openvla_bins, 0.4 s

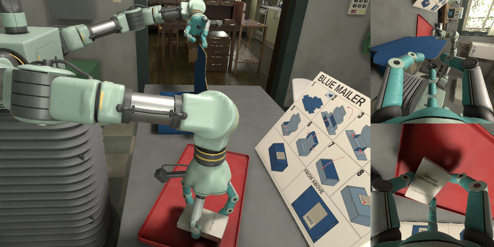R 39 196 559, -4 88 47, 36 -43 83, 73, tips 0 -48 146, 37 24 146, -36 22 146. L 60 -326 1013, 6 77 -63, 55 -56 -62, 38, tips 0 27 147, 23 -14 146, -23 -13 147. Base. Camera 1308, 4 -88 -47

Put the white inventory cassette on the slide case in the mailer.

120 80 169 131 74 99 105 128 128 128 128 128 128 128 128 128 128 128 128 128 128 128 69 128 128 128 128 128 128 128 128 128 128 128 128
